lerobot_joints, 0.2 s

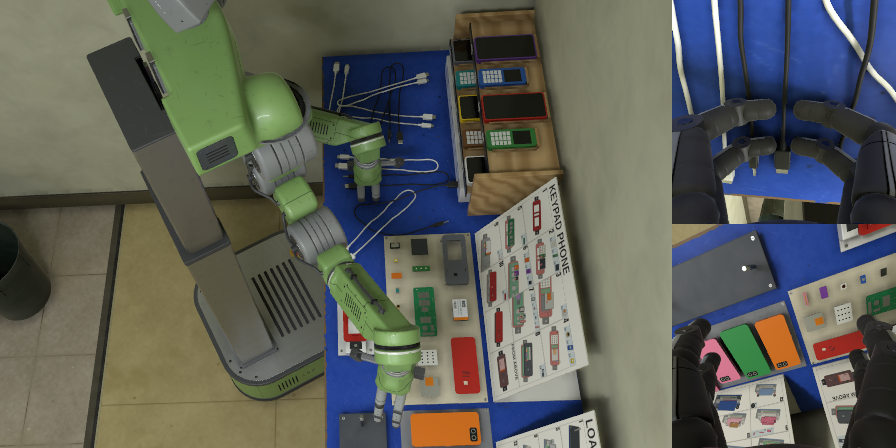R joints 88 -20 84 50 61 -149 -72, 98 -601 1007, 0 0 -100, 70 71 0, 126, tips 18 -74 147, 18 74 147, -18 74 147, -18 -74 147. L joints -49 -16 40 69 138 116 -106, 324 -61 798, 3 6 -100, -45 -89 -7, 13, tips 18 15 130, 18 -14 130, -18 -14 130, -18 14 130. Torso joints 786. Base. Camera -124 -968 2527, 17 44 -88, 88 -47 -6
{"right_j1.pos": 87.6, "right_j2.pos": -20.5, "right_j3.pos": 83.5, "right_j4.pos": 50.4, "right_j5.pos": 61.4, "right_j6.pos": -149.4, "right_j7.pos": -71.5, "right_grip.pos": 100, "right_thumb_x.pos": 18.4, "right_thumb_y.pos": -73.9, "right_thumb_z.pos": 146.7, "right_index_x.pos": 18.4, "right_index_y.pos": 73.7, "right_index_z.pos": 146.7, "right_middle_x.pos": -18.4, "right_middle_y.pos": 73.7, "right_middle_z.pos": 146.7, "right_ring_x.pos": -18.4, "right_ring_y.pos": -73.7, "right_ring_z.pos": 146.7, "left_j1.pos": -49.1, "left_j2.pos": -15.7, "left_j3.pos": 39.6, "left_j4.pos": 68.6, "left_j5.pos": 138.1, "left_j6.pos": 115.5, "left_j7.pos": -106.4, "left_grip.pos": 10, "left_thumb_x.pos": 18.4, "left_thumb_y.pos": 14.6, "left_thumb_z.pos": 129.7, "left_index_x.pos": 18.4, "left_index_y.pos": -14.4, "left_index_z.pos": 130.1, "left_middle_x.pos": -18.4, "left_middle_y.pos": -14.2, "left_middle_z.pos": 129.6, "left_ring_x.pos": -18.4, "left_ring_y.pos": 14.4, "left_ring_z.pos": 129.8, "t1.pos": 785.8, "forward.pos": 0.0, "left.pos": 0.0, "turn_left.pos": 0.0}

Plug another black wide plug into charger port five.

{"right_j1.pos": 87.6, "right_j2.pos": -20.5, "right_j3.pos": 83.6, "right_j4.pos": 50.5, "right_j5.pos": 61.4, "right_j6.pos": -149.5, "right_j7.pos": -71.5, "right_grip.pos": 100, "right_thumb_x.pos": 18.4, "right_thumb_y.pos": -73.8, "right_thumb_z.pos": 146.7, "right_index_x.pos": 18.4, "right_index_y.pos": 73.6, "right_index_z.pos": 146.7, "right_middle_x.pos": -18.4, "right_middle_y.pos": 73.6, "right_middle_z.pos": 146.7, "right_ring_x.pos": -18.4, "right_ring_y.pos": -73.6, "right_ring_z.pos": 146.7, "left_j1.pos": -48.9, "left_j2.pos": -15.7, "left_j3.pos": 39.2, "left_j4.pos": 68.5, "left_j5.pos": 138.5, "left_j6.pos": 114.9, "left_j7.pos": -106.2, "left_grip.pos": 8, "left_thumb_x.pos": 18.4, "left_thumb_y.pos": 14.6, "left_thumb_z.pos": 130.7, "left_index_x.pos": 18.4, "left_index_y.pos": -13.4, "left_index_z.pos": 130.1, "left_middle_x.pos": -18.4, "left_middle_y.pos": -13.2, "left_middle_z.pos": 129.6, "left_ring_x.pos": -18.4, "left_ring_y.pos": 13.4, "left_ring_z.pos": 129.8, "t1.pos": 785.7, "forward.pos": 0.2, "left.pos": -0.1, "turn_left.pos": 0.0}
